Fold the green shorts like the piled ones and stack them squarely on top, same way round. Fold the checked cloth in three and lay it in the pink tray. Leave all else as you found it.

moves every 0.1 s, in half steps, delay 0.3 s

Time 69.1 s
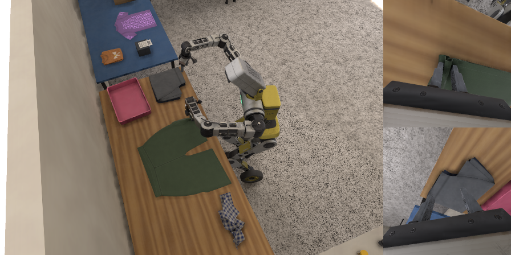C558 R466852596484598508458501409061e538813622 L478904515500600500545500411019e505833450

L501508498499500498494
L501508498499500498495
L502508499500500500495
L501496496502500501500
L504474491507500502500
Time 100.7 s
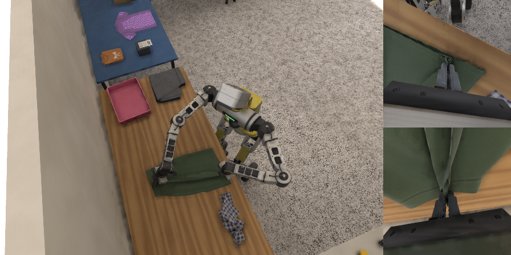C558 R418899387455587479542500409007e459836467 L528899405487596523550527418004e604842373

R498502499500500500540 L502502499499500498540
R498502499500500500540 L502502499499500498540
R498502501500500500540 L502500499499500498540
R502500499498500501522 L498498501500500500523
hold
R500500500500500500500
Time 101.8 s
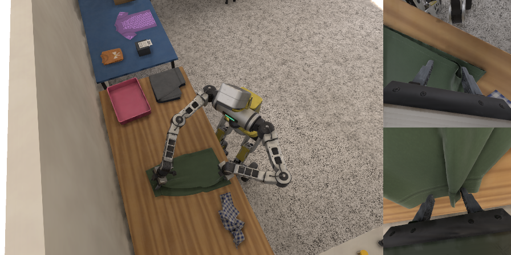C558 R417899387455587479542500409060e459836467 L528899405487596523550527418061e604842373

R509500481497500505500 L509498481490496492500
R508502483 L508498483490498494500
R504500491499500502500
L503500497
hold
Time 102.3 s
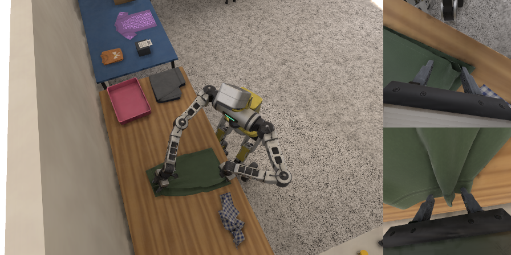C558 R419899383451584478542500409060e464838463 L530899400492599514554516418061e604840373

hold
R499500498
R501500496495500497500 L501500496499498498500
R506500490491500496500 L504500491
R505496488488502495500 L505500486498498499500
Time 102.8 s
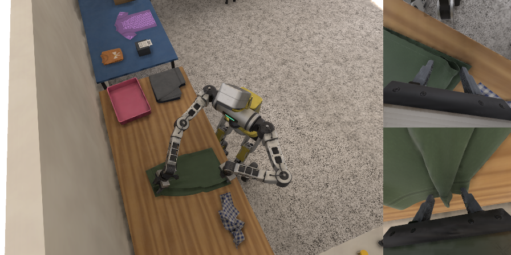C558 R420899381450584477542500409060e465838462 L531899399493599511554513417061e604840373

R506496486488500493500 L506500484496498499500
R508498483486500494500 L508500483496498499500
R509498481486500494500 L507500481497496497500
R511496478483500492500 L509500479497496497500
R510498476483500492500 L509500481497498497500
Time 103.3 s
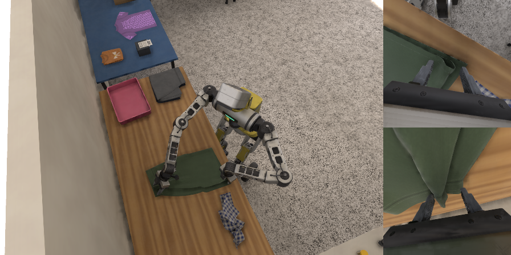C558 R421899379454583470541490409060e463838464 L532899396494599509556511418061e605840373

R511498478483500492500 L509498481495498497500
R512498476481500493500 L509494479495498497500
R510498476482502495500 L509488479495496497500
R510498476484500496500 L509484481495496497500
R510498476484500496500 L508480483495498497500
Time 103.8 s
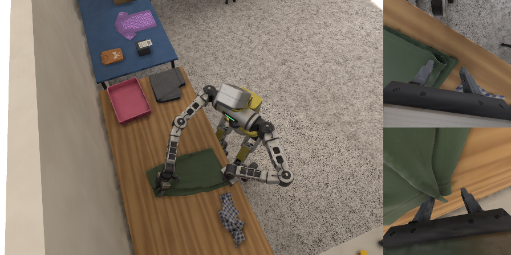C558 R424898373459581457540474412060e462838465 L535899390497600506558506419061e607839373

R511498478484500496500 L508478483495498497500
R509498481487500497500 L506480486
R508498483489500497500 L505484488498498499500
R505500488 L504490493
hold
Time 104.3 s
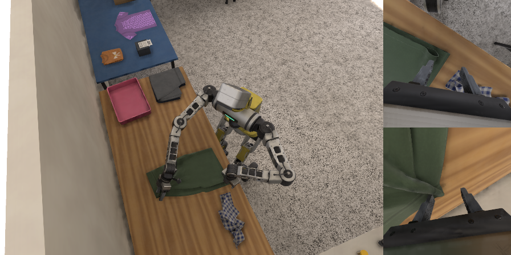C558 R427897367462575446538459417061e461840465 L537894385499600501561501420061e609837374

hold
hold
R502488506504500499500 L502490499499494498500
R505472511508500500500 L505480496499488498500
R506462513510498499500 L507476496500484500500
R508462514510498499500 L510476497500484500500
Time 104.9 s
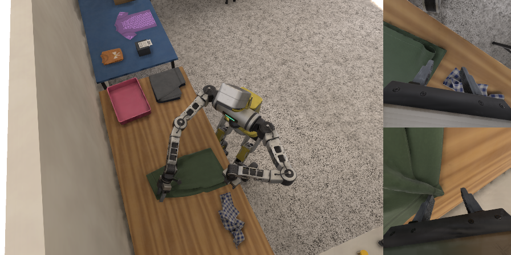C558 R427897365463574443537456418061e462840465 L538892384500600500561501421061e609836374

R507460517510498499500 L510474497500484500500
R508462521512498499500 L509472495500482500500
R508466523512498497500 L507476496500480500500
R507472525512500497500 L505480496499480498500
R508478529509506495500 L505480496500480500500e505484503
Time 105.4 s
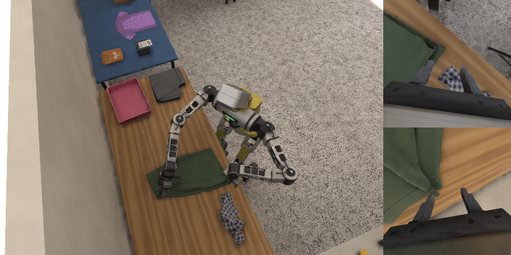C558 R429888368464578449538463415060e460833467 L540886383500600500571500430061e611834374

R508480531506512492500 L505482495500480500500e507488502
R507478533506514490500 L505482495500480500500e502494501
R508480535506516490500 L505482495500478500500e501492502
R508480537506516490500 L505482495500476500500
R507482542506516490500 L505482495500476500500
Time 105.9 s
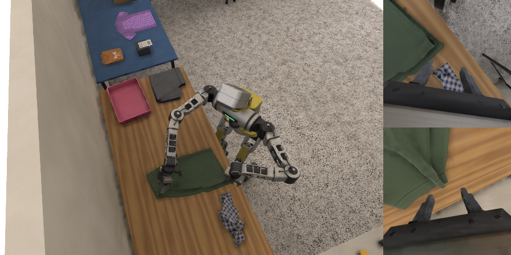C558 R431881376466584458534469411060e457827470 L541880382500600500583500444061e613832375

R508478543506516490500 L505480495500476500500
R508480545505516488500 L505480495500476500500
R507480548505516488500 L505482495500476500500
R506484552506516490500 L505484495500476500500
R507482554506516490500 L505484496500476500500
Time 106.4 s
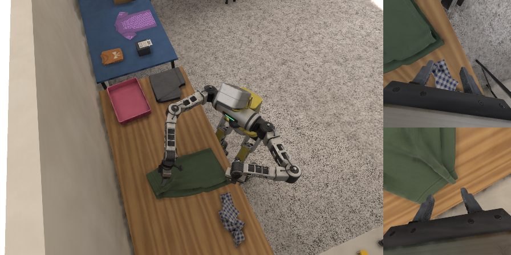C558 R434875386468589467518471406060e453820476 L543875381500600500593500464061e614830375

R505482557505518488500 L505482496500476500500
R506484559507518488500 L505482495500474500500
R504486561507516488500 L505484495500474500500
R505486563505516488500 L505486495499474498500
R503486565506516490500e486482547 L503488495499476498500
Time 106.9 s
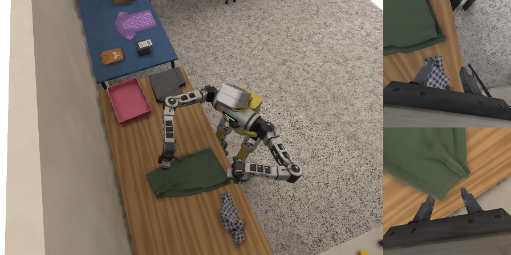C558 R435870400473593475500474403060e449815486 L544870380500600500599500485061e615829376

R504488567506516490500e488482549 L501488496500476500500
R504488567506516490500 L503488495500476500500
R502490570507516488500 L503488497500476500500
R502490570507516488500 L503490497500476500500
R501492570506516490500 L503492495498478501500
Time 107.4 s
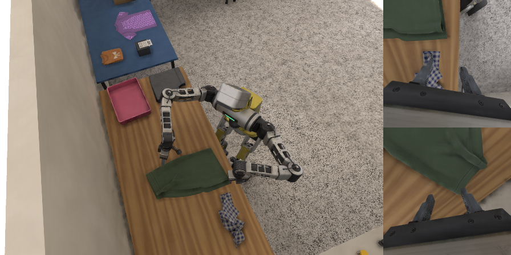C558 R436866417479596483483480404060e444811499 L545866378500600500600499509061e615828376

R502492570506516490500 L503492495498478501500
R500494568506514490500 L501494498500478500500
R500496566506514490500 L501494498500480500500
R500496566506514492500 L501494498500480500500
R501496566504514493500 L501496498500480500500
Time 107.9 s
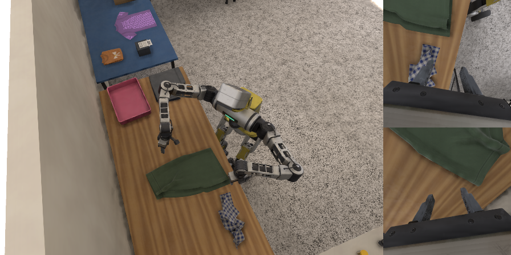C558 R437864436486599491467487407060e441811514 L546864377500600500595500531061e615827376

R501496564504512493500 L501498498500482500500
R498498563504512491500 L501498498500482500500e501492502
R500500560504510493500 L501498498500484500500
R499500558504510493500 L502498499500484500500
R500500554504510493500e506510546 L500500500500486500500
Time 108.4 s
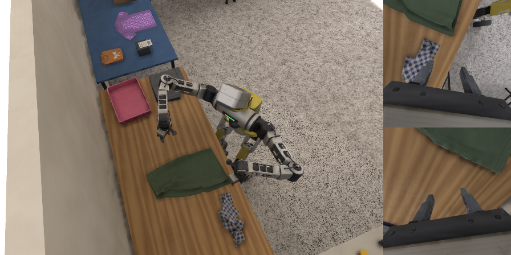C558 R437863454493600496455493411060e440813528 L546862376500600500588500548061e615827376

R499498548503508495500e509504539 L500500500500488500500
R500500529503504497500e504506524 L500500500500492500500
hold
R500502500 L499500498
hold
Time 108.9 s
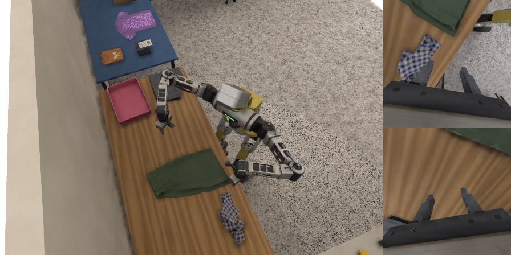C558 R437862469499600499447499415060e442816541 L546862376500600500580500560061e616825377

hold
B499500496
B498500489
B496500480
B494500471
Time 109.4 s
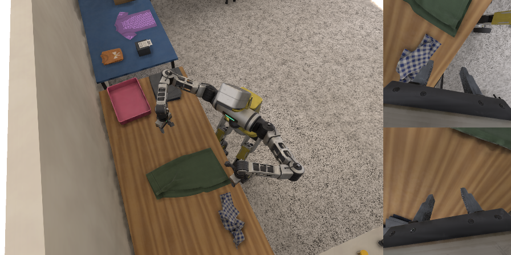C558 R437862471500600500446500416060e442817542 L546862376500600500579500561061e616825377

R501500502 B493500463
R501498502500502500500 B491500456
L498500501 B490501450
R501500502 B489501443
B488501437
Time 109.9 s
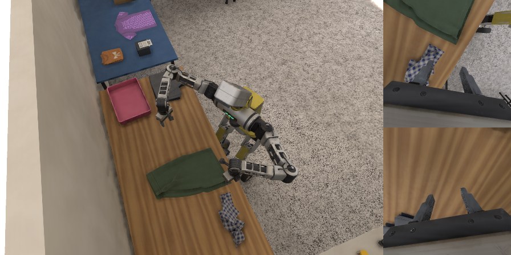C558 R437862485500600500438500422060e448817553 L536862380500600500585500552061e607825374

B486501432
B485501428
L500500500 B485501423
B485501420
R499500502 B484501418
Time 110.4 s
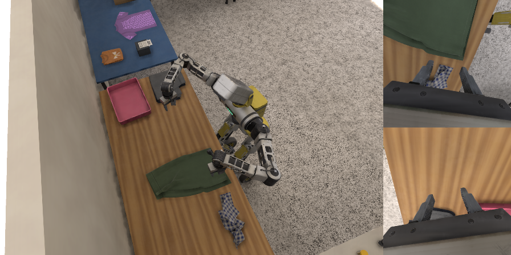C558 R444863518500600500421500438060e469817581 L516862393500600500595500532061e585825370

B483501417
B483501416
B484501417
B484501418
B484501420
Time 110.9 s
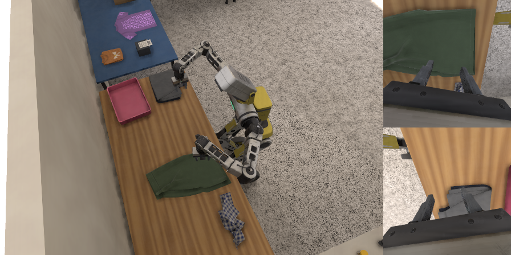C558 R463862557500600500406500465060e505817609 L495862416500600500600500502061e554825374

B484501422
B485502426
R499500498 L500500500 B487501431
R499500498500500500500 B488501436
B489501441
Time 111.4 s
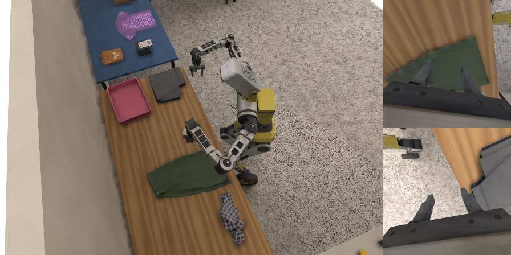C558 R493862589500600500400500494060e550817626 L481862444500600500596500472061e525825387

B489501448
R499498498 B491500455
B493500462
L499500498 B494500470
R498500499 B495500478
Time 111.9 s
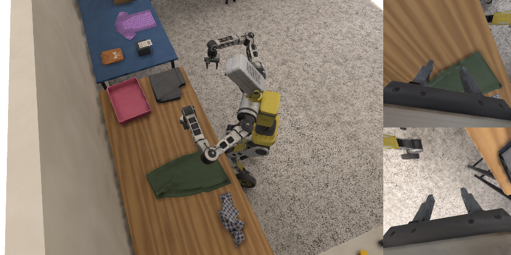C558 R521862605500600500401500517060e586817629 L477862467500600500587500451061e506825402

B497500487
B498500494
B491500499
L501500498 B477500500
B461500500
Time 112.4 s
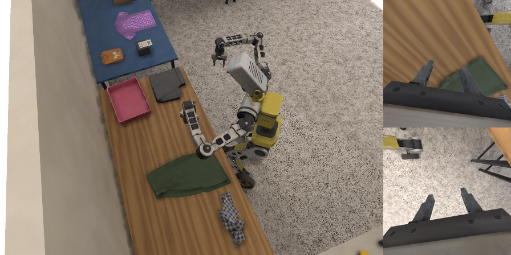C558 R532862609500600500403500525060e601817627 L477862476500600500583500444061e500825410

B450500500
B446500500
R500500500 B449500500
B457500500
B471500500
